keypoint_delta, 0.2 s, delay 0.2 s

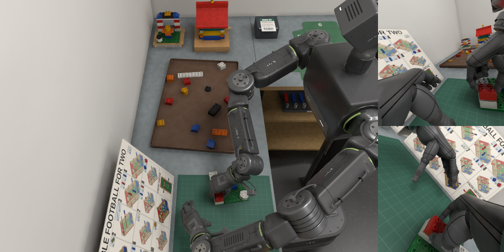R 60 1044 479, 0 100 1, -99 0 -14, 15, tips 13 20 104, 13 58 105, 6 38 53, -9 36 47, -19 35 43. L -9 1027 407, 20 81 55, 66 30 -69, 81, tips 13 10 103, 18 -89 104, 3 -90 105, -11 -90 102, -24 -88 86. Base. Camera 1093, -4 79 61, 100 5 0

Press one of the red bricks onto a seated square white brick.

R500510500486500498516500502t503530489i505472488m500500500r500500500l500500500 L500500500500500500500500500t500500500i500500500 B500500500
